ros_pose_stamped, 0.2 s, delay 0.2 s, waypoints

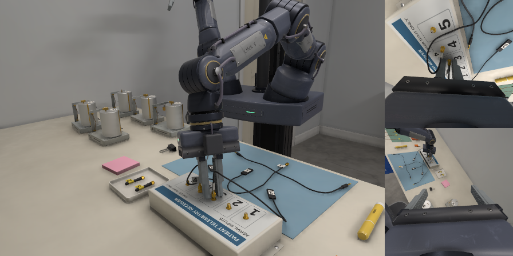R 388 -205 470, 68 43 -59, 71 -58 40, 110. L 706 268 59, 15 21 -97, -81 59 0, 14. Camera 1085 552 346, -72 -62 -32, -65 76 -4
right_pose: {position: {x: 0.3881, y: -0.2051, z: 0.4703}, orientation: {x: -0.765, y: -0.460, z: -0.451, w: 0.012}}
right_gripper: {position: 0.1100}
left_pose: {position: {x: 0.7056, y: 0.2676, z: 0.0586}, orientation: {x: -0.449, y: 0.884, z: 0.059, w: 0.115}}
left_gripper: {position: 0.0143}

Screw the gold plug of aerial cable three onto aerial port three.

right_pose: {position: {x: 0.3882, y: -0.2046, z: 0.4705}, orientation: {x: -0.765, y: -0.460, z: -0.452, w: 0.011}}
left_pose: {position: {x: 0.7046, y: 0.2689, z: 0.0589}, orientation: {x: -0.431, y: 0.893, z: 0.058, w: 0.118}}
left_gripper: {position: 0.0073}
